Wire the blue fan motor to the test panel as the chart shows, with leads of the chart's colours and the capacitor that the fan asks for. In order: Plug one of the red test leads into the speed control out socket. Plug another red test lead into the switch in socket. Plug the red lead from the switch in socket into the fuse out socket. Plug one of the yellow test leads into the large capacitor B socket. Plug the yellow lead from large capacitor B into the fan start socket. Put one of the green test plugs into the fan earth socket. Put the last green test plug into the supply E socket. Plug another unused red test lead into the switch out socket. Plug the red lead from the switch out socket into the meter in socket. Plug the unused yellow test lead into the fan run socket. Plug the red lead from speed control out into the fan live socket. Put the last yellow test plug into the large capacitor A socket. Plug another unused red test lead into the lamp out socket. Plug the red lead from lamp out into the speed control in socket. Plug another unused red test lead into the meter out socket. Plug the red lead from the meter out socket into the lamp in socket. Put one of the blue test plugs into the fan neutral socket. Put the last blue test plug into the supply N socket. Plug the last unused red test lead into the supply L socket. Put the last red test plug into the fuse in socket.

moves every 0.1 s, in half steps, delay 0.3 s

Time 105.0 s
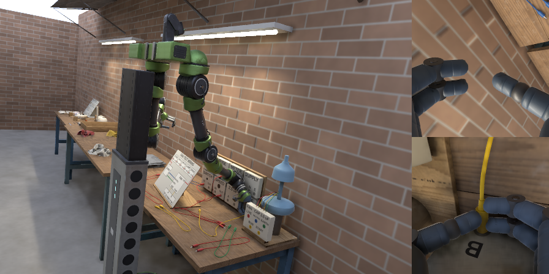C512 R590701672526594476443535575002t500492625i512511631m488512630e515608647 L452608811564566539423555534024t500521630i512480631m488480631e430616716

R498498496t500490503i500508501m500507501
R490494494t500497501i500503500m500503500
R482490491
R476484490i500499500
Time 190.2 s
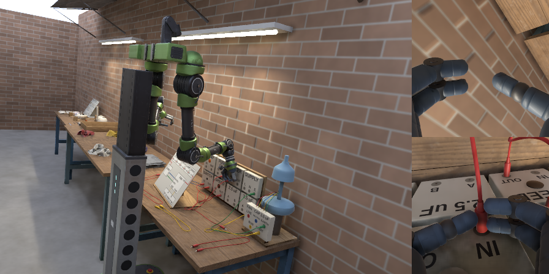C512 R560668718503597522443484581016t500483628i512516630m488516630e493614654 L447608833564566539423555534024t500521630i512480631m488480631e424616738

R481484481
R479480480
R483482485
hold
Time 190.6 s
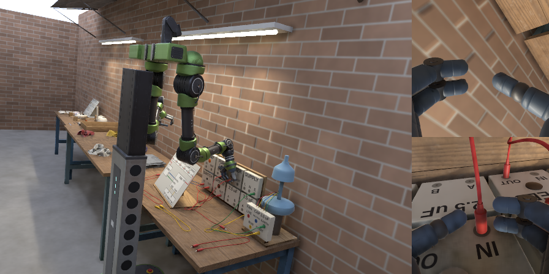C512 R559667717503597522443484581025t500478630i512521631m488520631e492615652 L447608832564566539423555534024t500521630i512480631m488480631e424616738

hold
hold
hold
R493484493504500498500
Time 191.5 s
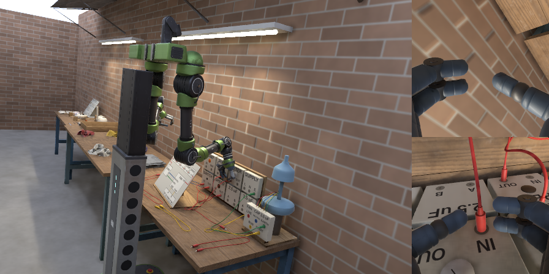C512 R555662714505597525442483580025t500478630i512521631m488520631e487616647 L447608833564566539423555534024t500521630i512480631m488480631e424616738

R415396497526466481500
R417398498525466482500
R429408496521470485500
R444428496516478489500
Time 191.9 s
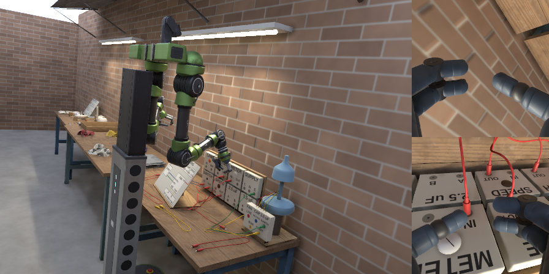C512 R546647713511592538432479570025t500478630i512521631m488520631e478616635 L447608832564566539423555534024t500521630i512480631m488480631e424616738

R465454495510486492500
hold
hold
hold
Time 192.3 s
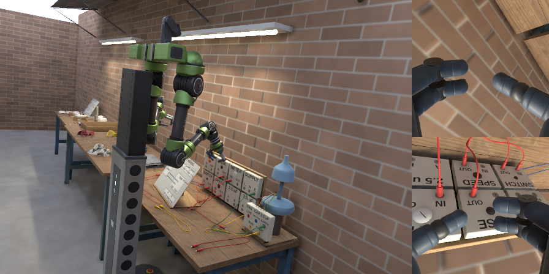C512 R534632713512586550420479556025t500478630i512521631m488520631e473614626 L447608832564566539423555534024t500521630i512480631m488480631e424616738

hold
B499500500
B491502500
B477504500
B462507500
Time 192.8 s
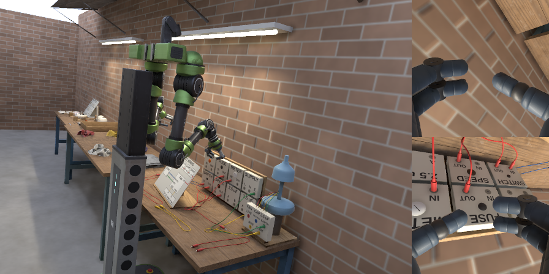C512 R533631713512585551418479554025t500478630i512521631m488520631e473614625 L447608832564566539423555534024t500521630i512480631m488480631e424616738

B451509499
B444511499
B444511500
B451510500
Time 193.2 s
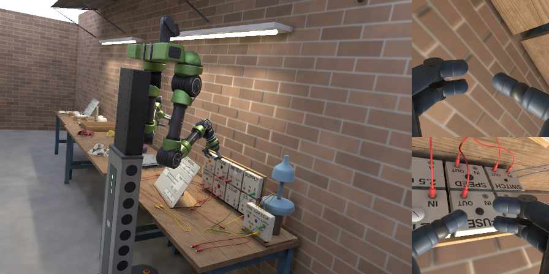C512 R524631709511585551419479554025t500478630i512521631m488520631e460614619 L438608829564566539423554534024t500521630i512480631m488480631e411616733

B463507500
B479504499
R516506505501500503500
hold
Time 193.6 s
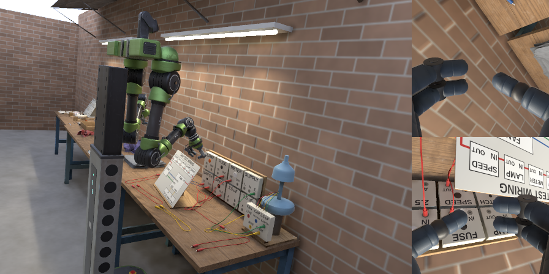C512 R500630700513585551418480554025t500478630i512521631m488520631e440614613 L414608820565565539424555534024t500521630i512480631m488480631e392616726

hold
hold
hold
hold
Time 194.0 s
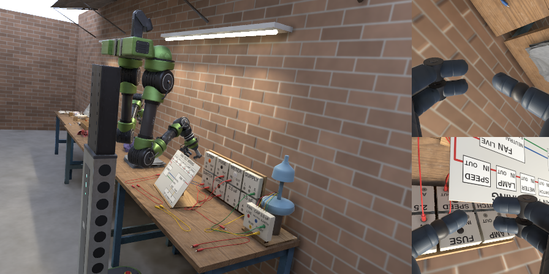C512 R500631700512585551419478554025t500478630i512521631m488520631e439614612 L414608820564566538424555534024t500521630i512480631m488480631e390616725

hold
hold
hold
R504500500
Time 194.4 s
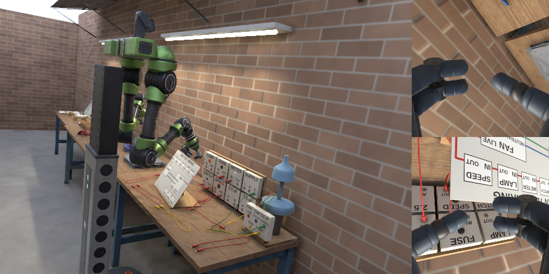C512 R498631699512585552419479554025t500478630i512521631m488520631e438614612 L412608819565566539424555534024t500521630i512480631m488480631e390616725

hold
hold
hold
R483520485495484497500
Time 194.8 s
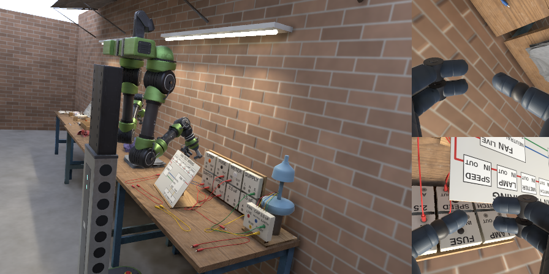C512 R499631700512585551419478554025t500478630i512521631m488520631e438614612 L413608819564566538424555534024t500521630i512480631m488480631e390616725

R469548474489464495500
R449582457479440492500
R435606446476422490500
R422622443474410489500
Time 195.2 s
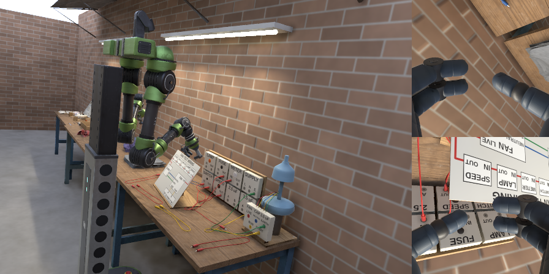C512 R498632699510586551416480551025t500478630i512521631m488520631e437613609 L413608819564566539424555534024t500521630i512480631m488480631e390616725

R416628446476404485500
R411630457479402485500
R409632468483398482500
R406632485488396481500
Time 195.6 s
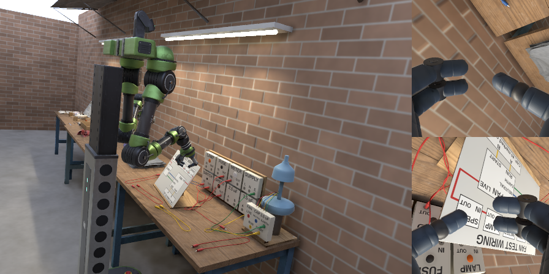C512 R487650691495592539401489513025t500478630i512521631m488520631e429608596 L413608819564566539424555534024t500521630i512480631m488480631e390616725

R403632497492396479500
R407634502495402481500
R414636499494412482500
R434620493493434489500
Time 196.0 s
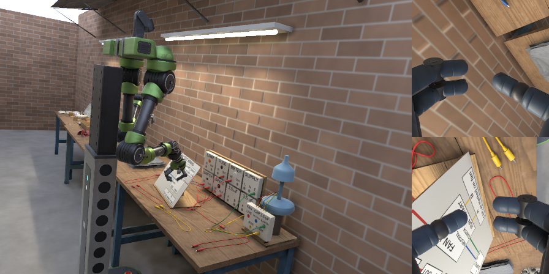C512 R472672686486596524410498457025t500478630i512521631m488520631e431605586 L413608819564566539424555534024t500521630i512480631m488480631e390616725

R456596487491458495500
R476560490
R490530494497492501500
hold
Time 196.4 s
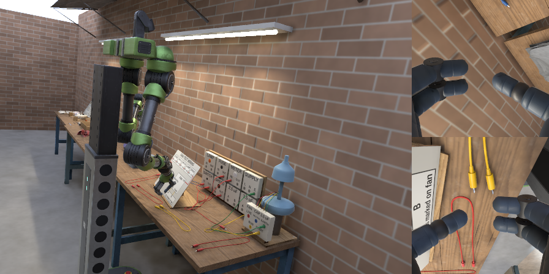C512 R459693685487598513440502420025t500478630i512521631m488520631e439606587 L413608819564566539424555534024t500521630i512480631m488480631e390616725

hold
hold
R498512499504500498500t500504500i500496500m500496500
R498528499508500495500t500505497i500496498m500496498
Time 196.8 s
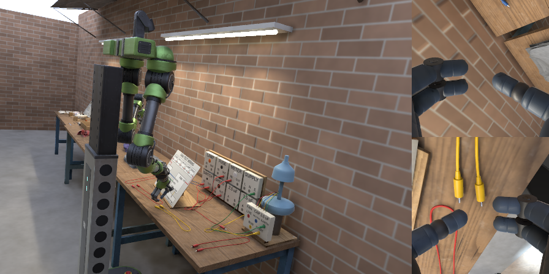C512 R457699684486599510445500417025t500478630i512521631m488520631e439607588 L413608819564566539424555534024t500521630i512480631m488480631e390616725

R498540496510500495500t500503500i500497500m500497500
R497542498511502493500t500505497i500496498m500496498
R497540498t500499501i500500501m500501501
R497534498t500499502m500501501
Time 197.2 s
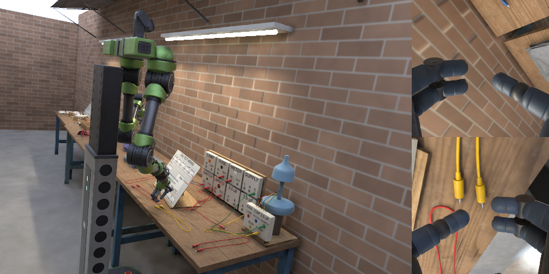C512 R457701684487598512444503417018t500482628i512517630m488517630e440607588 L413608819564566539424555534024t500521630i512480631m488480631e390616725

R498530499503500499500t500498502i500501501m500501501
R499528497
R501526498
R501524498
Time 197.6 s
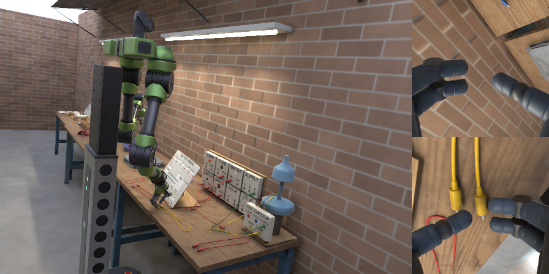C512 R456708684490598516444508418017t500482629i512517631m488517630e442607589 L413608819564566539424555534024t500521630i512480631m488480631e390616725

R500516500
hold
hold
hold
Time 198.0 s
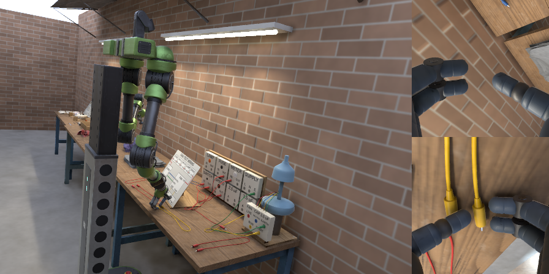C512 R457712684490598517444508418018t500482630i512517631m488517630e442608591 L413608819564566539424555534024t500521630i512480631m488480631e390616725

Rt500504500i500497501m500496500
Rt500505500i500496501m500495500
Rt500505500i500496501m500495500
Rt500505500i500496501m500495500
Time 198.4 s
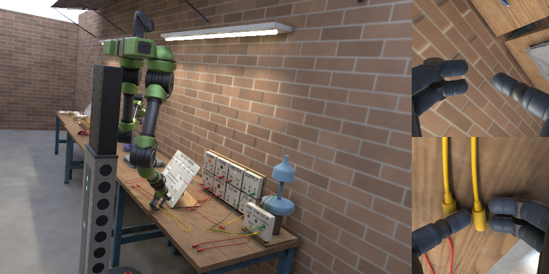C512 R457712684490598517444508418017t500482630i512516630m488517630e442608591 L413608819564566539424555534024t500521630i512480631m488480631e390616725

Rt500505500i500496501m500495500
Rt500500499i500496501m500500499
Rt500508494i500494497m500494496
Rt500517486i500488492m500487491
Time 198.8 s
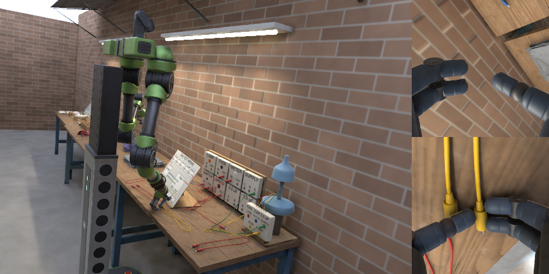C512 R457712684490598517444508418007t500488630i512512630m488511631e442608591 L413608819564566539424555534024t500521630i512480631m488480631e390616725

Rt500523481i500484488m500482488
Ri500483488
Rt500519486
hold
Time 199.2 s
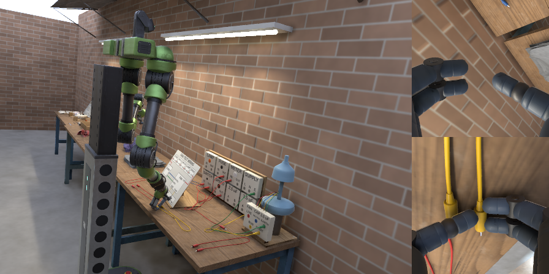C512 R457712684490598517444509418002t500491626i512511630m488511630e442608591 L413608819564566539424555534024t500521630i512480631m488480631e390616725

hold
hold
hold
hold
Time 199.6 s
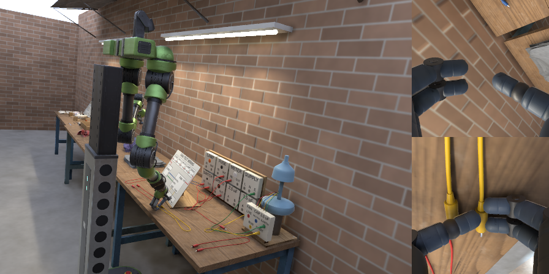C512 R457712684490598517444509418002t500492626i512511630m488511630e442608591 L413608819564566539424555534024t500521630i512480631m488480631e390616725

R499498497
R498492499
R498484499
R504472498500502500500
R521448489503516499500
R540428480504532500500
R567428464502554501500
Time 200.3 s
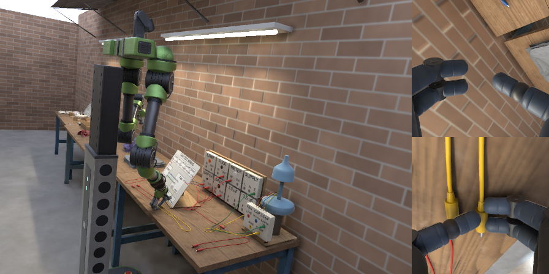C512 R456711684490598517444508418002t500492626i512511630m488511630e442608590 L413608819564566539424555534024t500521630i512480631m488480631e390616725

R589444451499568502500
R599466441495578504500
R602480436495582504500
R602488433495580504500
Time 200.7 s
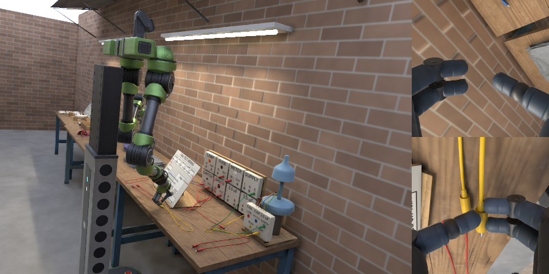C512 R464701681493598520429509430002t500492626i512511630m488511630e435604585 L413608819564566539424555534024t500521630i512480631m488480631e390616725

R600490432496578502500
R599490429497576501500
R596490427498576499500
R598490424499574497500
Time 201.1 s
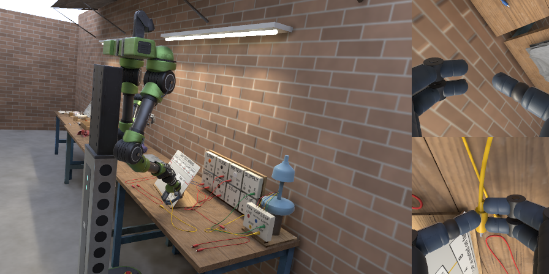C512 R480697671499598519405505468002t500492626i512511630m488511630e421604591 L413608819564566539424555534024t500521630i512480631m488480631e390616725

R599488422499572497500
R606486419500570496500
R610484415501570494500
R618482410501568491500
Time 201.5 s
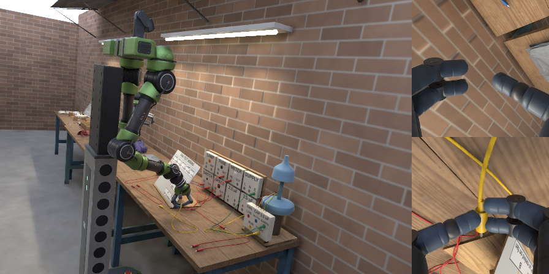C512 R496695659506598518401505510002t500492626i512511630m488511630e414606603 L413608819564566539424555534024t500521630i512480631m488480631e390616725

R621478405502566489500
R621474398502562489500
R618468392503558488500
R610462385501554487500
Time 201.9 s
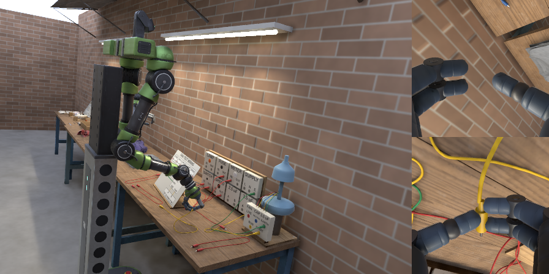C512 R514693645516598515412507547002t500492626i512511630m488511630e416610617 L413608819564566539424555534024t500521630i512480631m488480631e390616725

R603458378499552486500
R593454374499548486500
R586450370499546483500
R579446368499542483500
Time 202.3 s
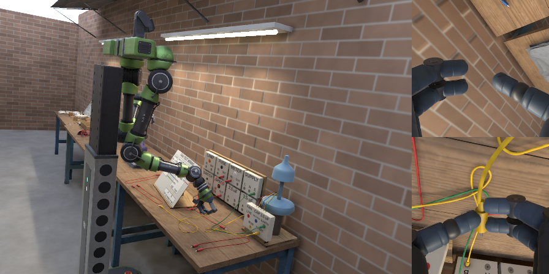C512 R533687628526596510432511573002t500492626i512511630m488511630e426613626 L413608819564566539424555534024t500521630i512480631m488480631e390616725

R573442364499540483500
R569440364496536484500
R563438363496534484500
R558436362495532485500
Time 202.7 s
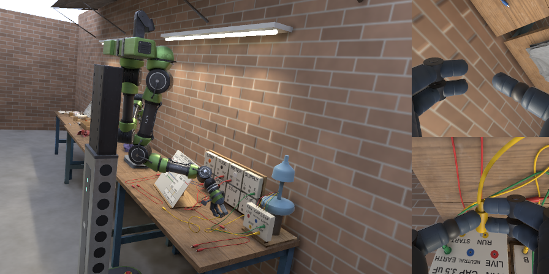C512 R548679607537593503454516588002t500492626i512511630m488511630e436615629 L413608819564566539424555534024t500521630i512480631m488480631e390616725

R554434362495530485500
R552432361494528487500
R550434364494526487500
R555436383494520487500
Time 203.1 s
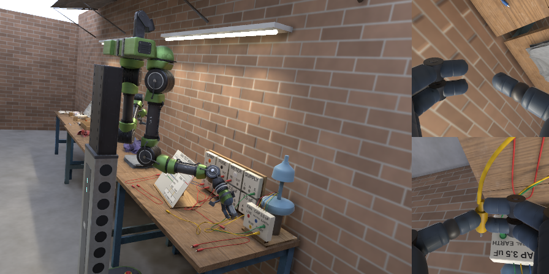C512 R559669584544589494474520594002t500492626i512511630m488511630e448616628 L413608819564566539424555534024t500521630i512480631m488480631e390616725

R554448416
R538480491498498496500
R516514566501486503500
R495542623502476508500
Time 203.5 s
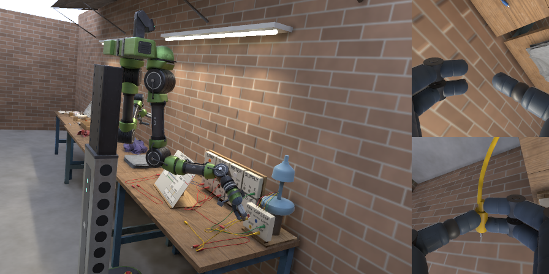C512 R568659563549586485488524596002t500492626i512511630m488511630e460615622 L413608819564566539424555534024t500521630i512480631m488480631e390616725

R484552645503472511500
R480558647503470511500
R480564645503470514500
R482572641504468516500
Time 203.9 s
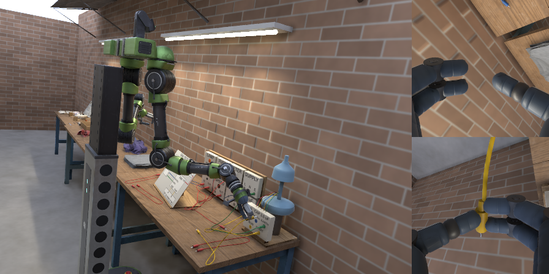C512 R571661573549587489480524595002t500492626i512511630m488511630e458615625 L413608819564566539423555534024t500521630i512480631m488480631e390616725

R487578637505468519500
R493588630504470524500
R502598619503472525500
R514602600501476529500
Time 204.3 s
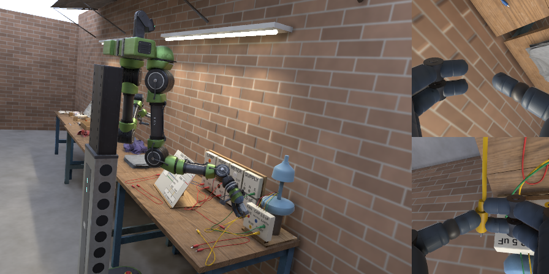C512 R568672597543590497463520591002t500492626i512511630m488511630e453616627 L413608819564566539424555534024t500521630i512480631m488480631e390616725

R525600581502480532500
R534588563502484532500
R539572552500488531500
R534550540499490525500
